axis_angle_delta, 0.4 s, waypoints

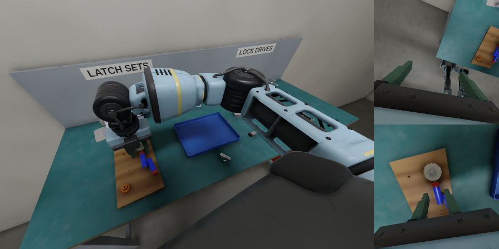R 486 -1 58, 1 -1 -100, -4 -100 1, 36. L 403 338 274, 0 0 -100, 0 -100 0, 110. Base. Head -28 46. Camera 206 -37 429, 62 -32 -72, -46 -89 0

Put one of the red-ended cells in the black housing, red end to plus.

right position: 0.0 -0.1 -3.2; rotation: 0.08 0.01 1.00 0.5
left position: 0.0 0.0 0.0
base: 0.0 0.0 0.0
